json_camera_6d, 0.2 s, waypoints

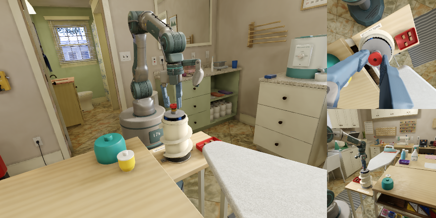R 59 -16 692, 9 93 35, 96 1 -28, 32. Camera 481, -9 -94 -34
{"arm": {"position": [0.059, -0.016, 0.692], "rotation": [0.260, -0.361, 0.895, 0.961, 0.006, -0.277], "gripper": 0.032}}

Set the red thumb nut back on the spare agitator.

{"arm": {"position": [0.055, -0.012, 0.686], "rotation": [0.709, -0.295, 0.640, 0.700, 0.186, -0.690], "gripper": 0.022}}
